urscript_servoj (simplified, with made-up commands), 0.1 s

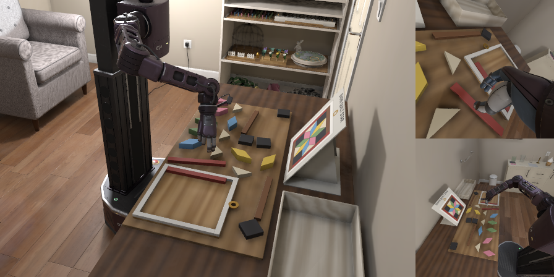R joints 93 54 -115 95 62 -75 111, 514 -318 98, -8 16 -98, 47 -87 -18, 30, tips 13 18 104, 20 60 106, 6 60 105, -8 34 55, -17 33 50. Torso joints 647. Base. Camera 975 -1312 824, -36 76 -54, 89 45 3
servoj([1.6149, 0.9506, -2.0134, 1.6594, 1.0817, -1.3012, 1.9438])
rq_move(161)
set_thumb([0.013, 0.018, 0.104])
set_index([0.020, 0.060, 0.106])
set_middle([0.006, 0.060, 0.105])
set_ring([-0.008, 0.034, 0.055])
set_little([-0.017, 0.033, 0.050])
set_torso([0.647])
set_base([0.000, 0.000, 0.0000])

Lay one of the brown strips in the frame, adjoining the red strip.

servoj([1.6253, 0.8597, -2.0298, 1.7369, 1.0374, -1.2959, 1.9416])
rq_move(160)
set_little([-0.018, 0.033, 0.049])
set_base([0.000, 0.000, -0.0002])
